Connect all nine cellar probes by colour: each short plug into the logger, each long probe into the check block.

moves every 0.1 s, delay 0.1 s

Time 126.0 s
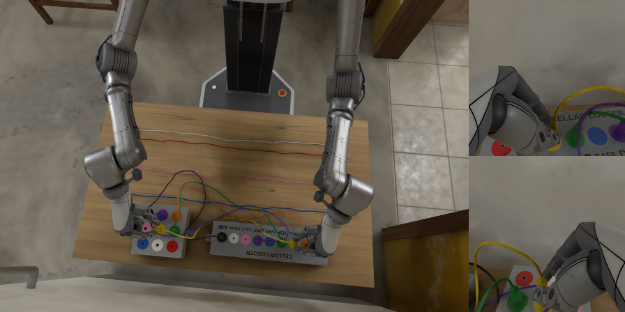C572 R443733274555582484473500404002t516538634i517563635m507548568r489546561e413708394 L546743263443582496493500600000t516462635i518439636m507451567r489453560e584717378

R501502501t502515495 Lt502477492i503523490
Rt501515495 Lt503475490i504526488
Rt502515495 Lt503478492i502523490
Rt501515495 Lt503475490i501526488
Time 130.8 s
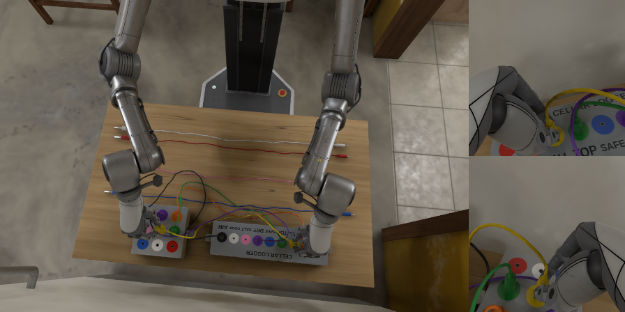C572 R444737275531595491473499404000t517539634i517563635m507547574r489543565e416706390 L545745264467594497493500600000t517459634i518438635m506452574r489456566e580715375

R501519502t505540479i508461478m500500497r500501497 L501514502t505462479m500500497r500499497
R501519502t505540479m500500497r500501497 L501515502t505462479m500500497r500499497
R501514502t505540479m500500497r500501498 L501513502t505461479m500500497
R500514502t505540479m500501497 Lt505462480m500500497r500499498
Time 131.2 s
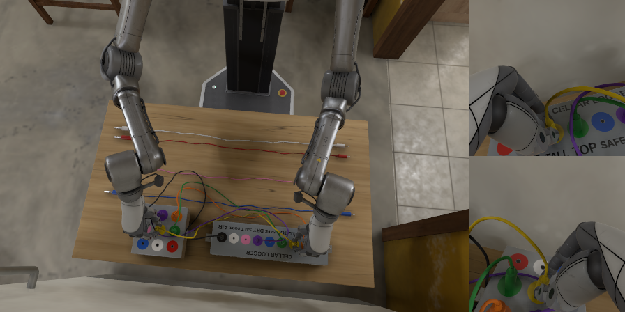C572 R444740275531594490473498404000t517540634i517564635m507548570r489545562e417707390 L545746264467594497493501600000t517459633i518437635m506452570r489455562e580715375

Rt505539479r500502499 L501513501t505462480
Rt505539479 Lt505462480r500498499
Rt505539479 Lt505462480m500500499
R501509501t505539479 L501509501t505462480
R501502500t505539479 L500503500t505462480
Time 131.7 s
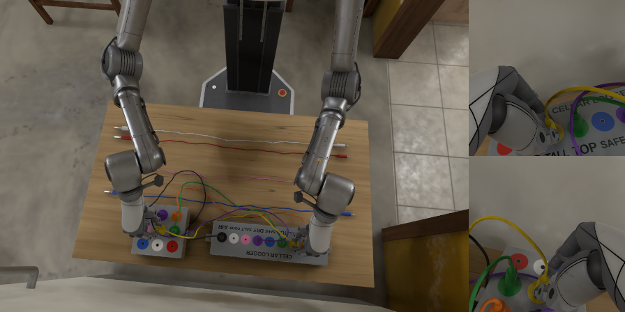C572 R444740275531594490473499404000t517540634i517564635m507549568r489547560e418707390 L545746264467594497493501600000t517459633i518438635m507451568r489453560e580715375

R501498500t505539479 L500499499t505462480
R501496500t505540479 L500497500t505461479
R501495501t505540479 L500496500t505461479
Rt505540479 Lt505461479
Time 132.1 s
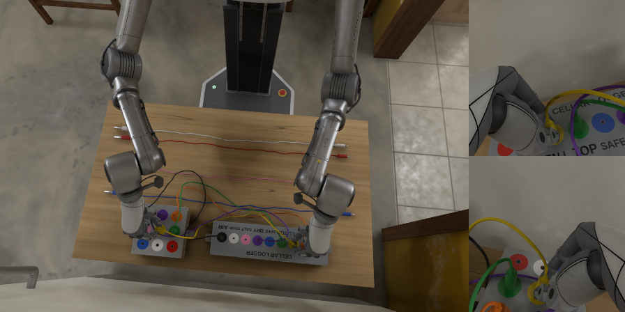C572 R444740275531595491473500404000t517540634i517563635m507549568r489547560e417707390 L545746264467594498493500600000t517460634i518438635m507451568r489453560e580715375

Rt505540479 Lt505460479
Rt505540479 Lt505460479
Rt505540479 Lt505460479
R501497501t504534484i507466482m500500502r500499501 L501499501t504467484i506532483m500500502r500501502
R500500501t501516493i503483493r500498505 L501501501t501485494i502515494r500503506
Rt499498499i500500499m500499506r500497508 Lt499504500i499497500m500503508r500501507
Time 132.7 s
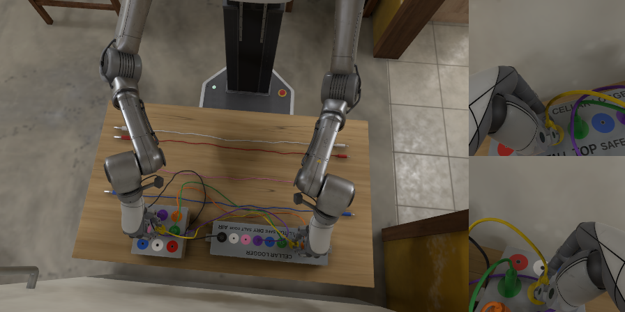C572 R444740275531595491473500404000t517539634i517563635m507549568r489546561e417707390 L545746264467594498493499600000t517460634i518438635m507451568r489453560e580715375

Rt499494500i499505500m500499510r500499506 Lt499509500i499492500m500501507r500502509
R500493501t499494500i499506500r500499506 L501494501t498509500i499491500m500500507
R500483502t499495501m499500506 L501484501m500500505
R497473503i500501500 L503475502t500502501i500498501m500499506
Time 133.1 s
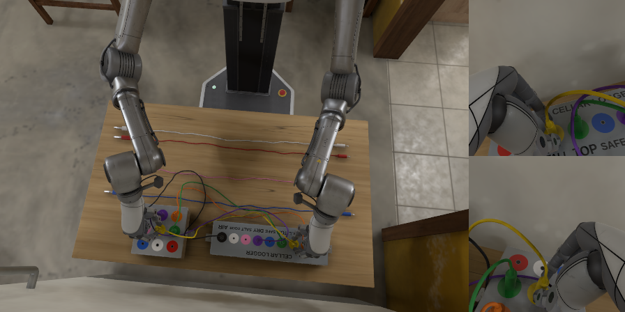C572 R444739274531595491473500404007t516534634i516568635m507547578r489544569e417706390 L545745264467594498493500600009t516467634i517432635m507453575r489456570e580715375

R495469505e489489495 L506470503500500499500
R490467511501499505500t500501500 L510467507500501494500t500499500m500500502
R485467517502498511500 L514465513500502488500
R482472526502498515500 L518471522500503484500m500500499
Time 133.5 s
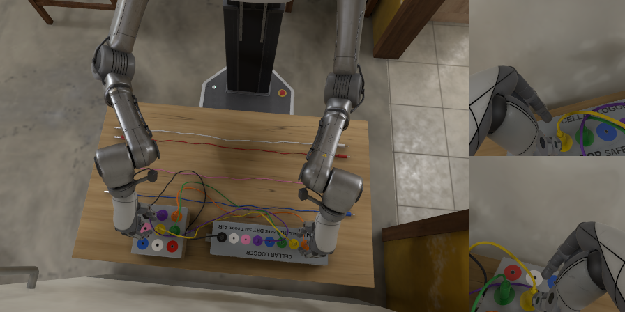C572 R441727276529595492473500404011t515531635i517569635m506547580r489543571e412703389 L548734265471596498493500600012t515469634i517429636m507453581r489456571e582713373

R481481535503498517500 L520480530500503483500m500500499
R481491542504497517500 L520490535500503483500
R483499544504497517500t500501500 L518497538500503483500
R484505544504497517500 L517504540501502483500
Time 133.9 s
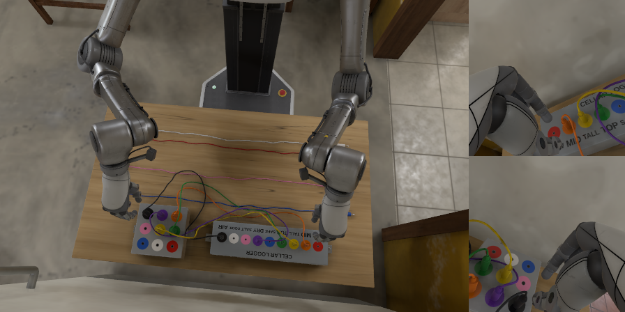C572 R432719290506600496476497403010t515532635i517569635m506547580r489543571e403700394 L557725276493600497497503600011t515469634i517430636m507453580r489456571e589715376

R485509544504497518500 L516507541501502482500
R485511545504497518500e481499523 L516509540501503482500e520509521
R485513545504498518500 L515511540501503482500e521508522
R486514544504498518500 L515512540501503483500
